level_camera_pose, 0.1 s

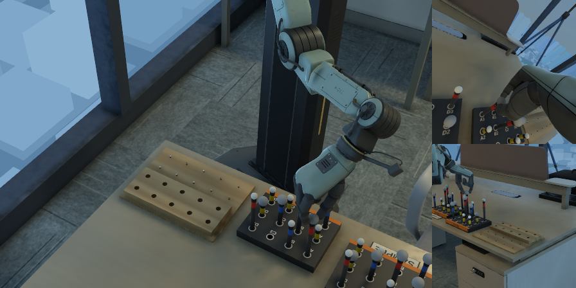R 218 1037 878, -6 100 -2, -91 -7 -42, 8, tips 20 37 149, 21 74 150, 9 54 76, -13 51 67. Camera 1204, 0 68 73, 100 0 0
R555759469494600498409493458008t500500500i500500500m500500500r500500500

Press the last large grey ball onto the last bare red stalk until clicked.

R555760469494600498409493458000t503511497i501490497r500501500
